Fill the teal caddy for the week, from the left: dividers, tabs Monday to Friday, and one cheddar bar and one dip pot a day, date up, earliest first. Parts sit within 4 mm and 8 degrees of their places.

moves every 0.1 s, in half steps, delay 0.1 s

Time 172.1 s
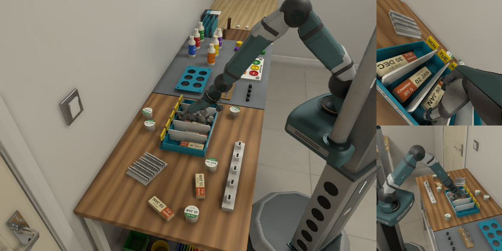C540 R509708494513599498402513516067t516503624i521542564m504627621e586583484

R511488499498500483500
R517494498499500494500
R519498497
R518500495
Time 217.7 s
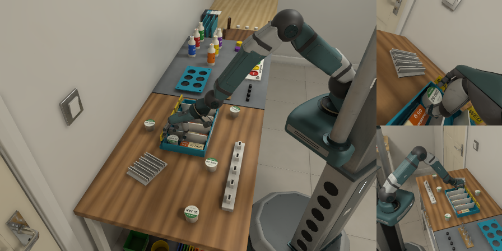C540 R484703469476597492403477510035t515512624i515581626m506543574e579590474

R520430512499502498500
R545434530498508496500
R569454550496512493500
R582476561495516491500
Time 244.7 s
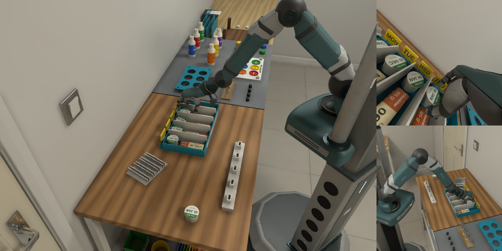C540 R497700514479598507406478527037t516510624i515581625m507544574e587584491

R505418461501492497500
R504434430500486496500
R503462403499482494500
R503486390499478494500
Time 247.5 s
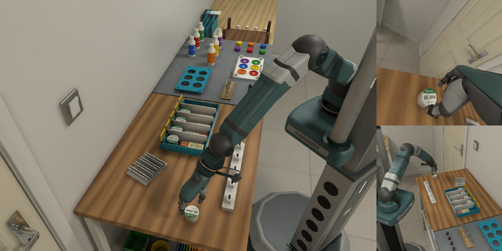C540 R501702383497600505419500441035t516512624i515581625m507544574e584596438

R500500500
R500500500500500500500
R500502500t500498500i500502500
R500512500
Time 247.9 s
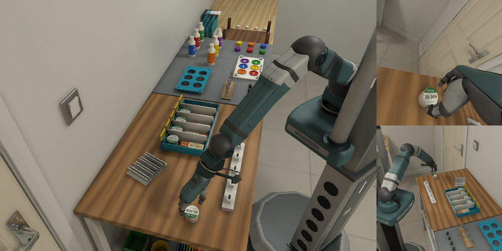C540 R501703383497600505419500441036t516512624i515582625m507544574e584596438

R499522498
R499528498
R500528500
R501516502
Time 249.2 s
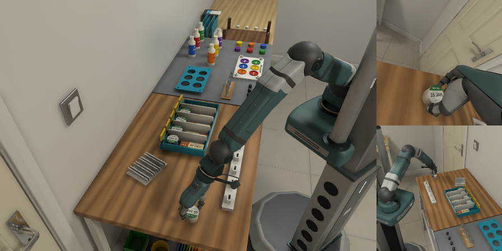C540 R501708383497600505419500441028t515516625i515576626m506544574e582600437

Rt500502500i500497500
Rt500506499i501494499m500500497
Rt500507499i501493499
Rt501509499i501491499m500500497
Rm500500497
Rm500500497
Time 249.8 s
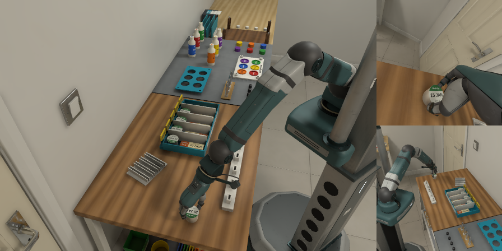C540 R501708383497600505419500441027t515517624i515574626m506544571e582600437

Rm500500497
R500496500
R500484500m500500497
R500464500
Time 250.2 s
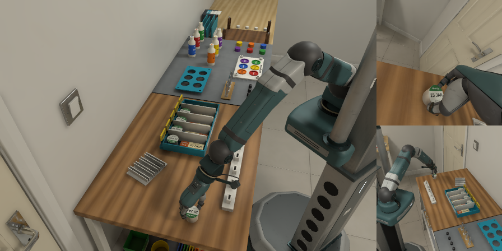C540 R501708383497600505419500441026t515517624i515574626m506544568e583599437

R501438502m500500497
R500416504
R500410521498504501500m500501498
R500416543498508501500
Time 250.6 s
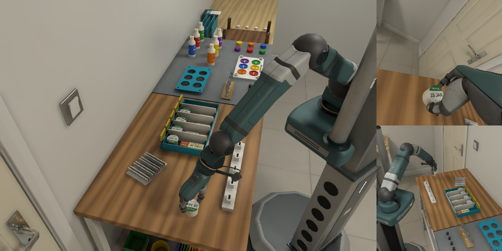C540 R501695384496600505419500441026t515517624i515574626m506544564e587591440

R501442574498512501500
R500470599496518502500
R501492614496520502500
R500498620497522504500
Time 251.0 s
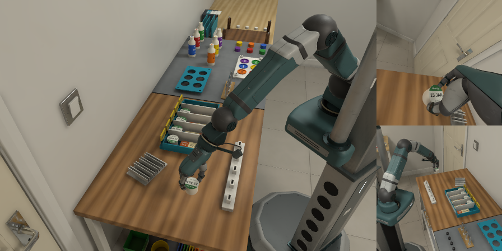C540 R501684400495600503413497450027t515517624i515574626m506545563e592582450

R500500620497522504500
R500500620497522504500
R500500620498522505500
R498500621498522505500
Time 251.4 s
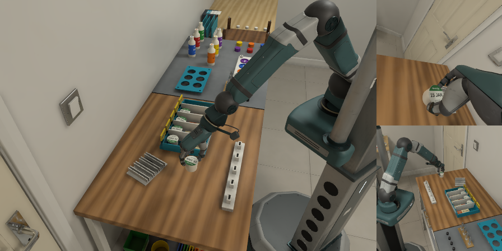C540 R501685423493600501407494464027t515517624i515574626m506545563e595577459

R498498621500522504500
R500500620500522504500
R501500622500522504500
R501500622502522504500
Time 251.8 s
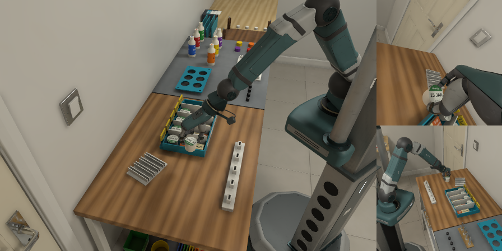C540 R501685447489599501403490479027t515517624i515574626m506545563e597574468

R501498622503522505500
R501500622503522505500
R501500622501522506500
R501500622503524505500
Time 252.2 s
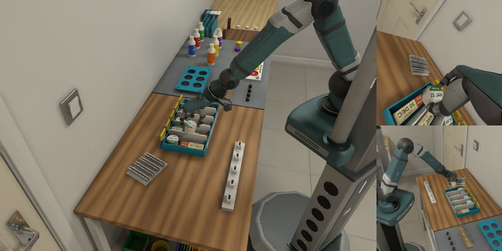C540 R501685471486599504401487495027t515517624i515574626m506545563e598573476

R501500622503522505500
R501500622502522504500
R501500622502524504500
R502500621501524506500
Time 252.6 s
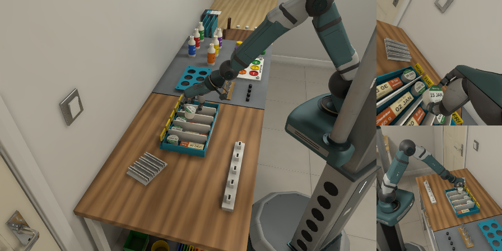C540 R501685495484598507402483511027t515517624i515574626m506545563e598574483

R502500621503522505500
R502500619503522505500
R502508612503520505500
R502518598502518504500
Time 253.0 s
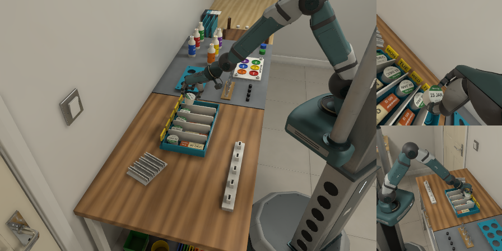C540 R501685519482598511406479526027t515517624i515574626m506545563e597576491

R502528564501512502500
R501534529
R502524508
hold
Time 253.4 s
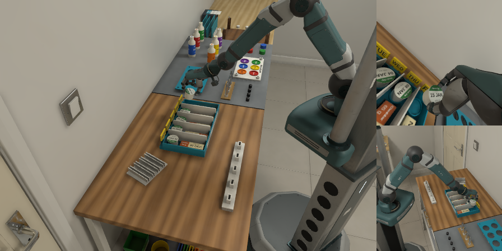C540 R501691530481598512408478532027t515517624i515574626m506545563e593580495

R503500501501500502500
hold
hold
R498512496
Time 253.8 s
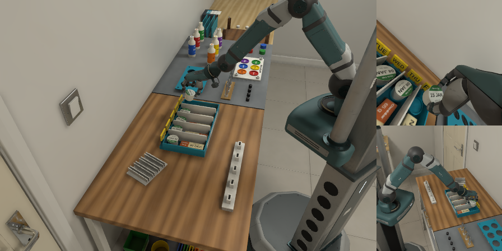C540 R501691530481597513408477532027t515517624i515574626m506545563e593580496

R498528496502498499500
R498542496503498501500
R499548498
R500546500
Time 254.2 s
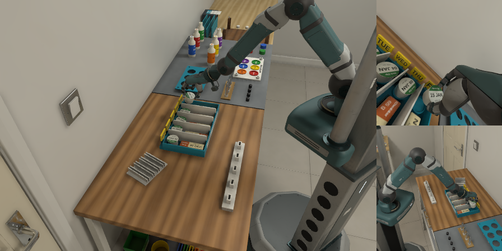C540 R501697530480597513408477531027t515517624i515574626m506545563e589584497

R500540500
R500530500
R500518500
R502510499
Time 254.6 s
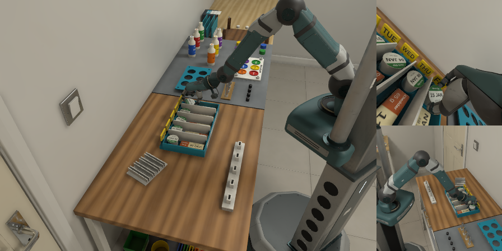C540 R501705530480597513408477531027t515517624i515574626m506545563e585588498

hold
hold
Rt500506499i500494499m500500499
Rt500502500i500498500m500500499
Rt500499500i500501500m500500501
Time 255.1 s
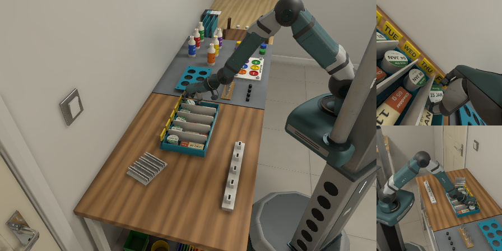C540 R501706530480597513408477531027t515517624i515574626m506545563e585588498

Rt500497500i500503500m500500501
Rt500495500i500505500
Rt500493500i500507500m500499505
Rt500493500i500504500m500500506
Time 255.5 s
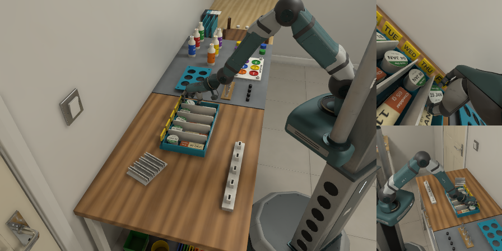C540 R501706530480597513408477531033t515514624i515580626m506544565e585588498

R500500500t500494500m500500506
Rm500500505
Rm500499504
R500498500m500499503
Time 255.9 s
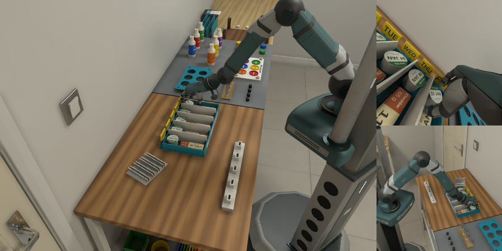C540 R501705530480597513408477531038t515510624i515582626m506544572e585588498

R500490500i500499500
R500478500500500500500t500499500
R502454499t500503500
R504432500t500504500
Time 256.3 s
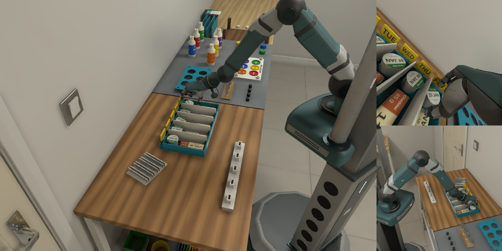C540 R501701529480597513408477531038t515509624i515581626m506543574e588585497

R511416499499500498500
R522412500496502493500
R542416498493504486500
R560424498488506481500
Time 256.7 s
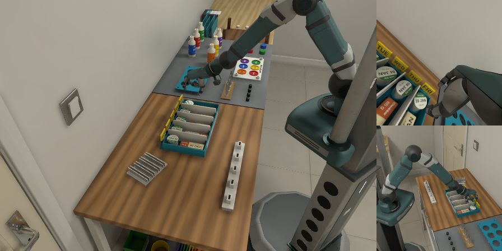C540 R506684529485598511407482533035t515512624i515581626m506543574e599575493

R575436497485510476500
R582444497484510474500
R581450500486510473500
R574454499487510475500
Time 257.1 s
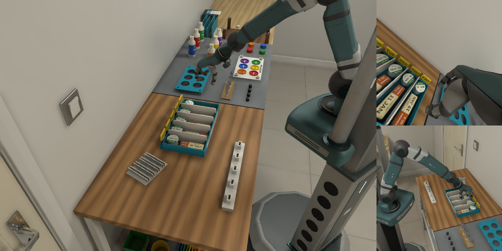C540 R522671528502600502408501540035t515512624i515581626m506543574e614567488

R556466500490508481500
R537480501493504488500
R517492502496502493500
hold
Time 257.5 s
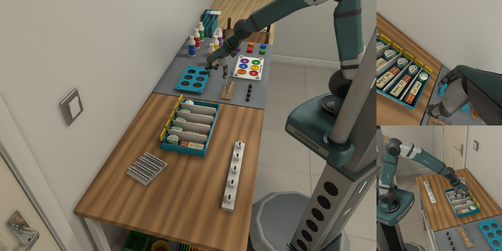C540 R531666527511599496410511543035t515512624i515581626m506543574e620564486

R501500502
hold
hold
hold
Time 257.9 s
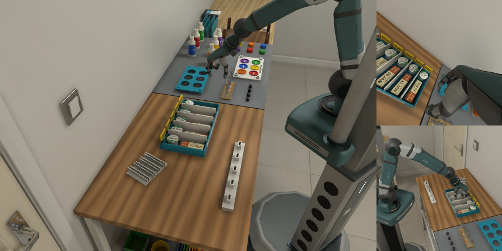C540 R531666528511599496410512543035t515512624i515581626m506543574e620564487

hold
hold
hold
hold
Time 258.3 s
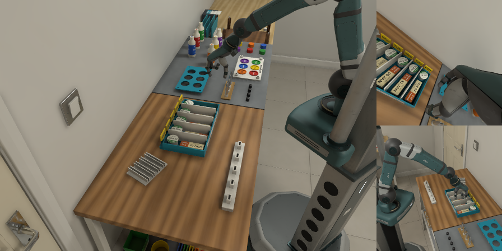C540 R531666528511599496410512543035t515512624i515581626m506543574e620564487

hold
hold
hold
hold
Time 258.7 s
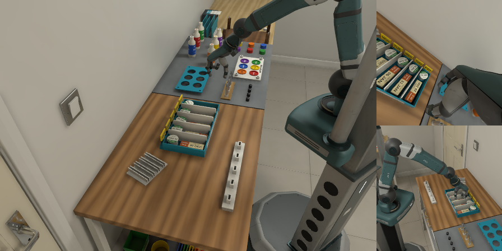C540 R531666528511599496410512543035t515512624i515581626m506543574e620564487

done
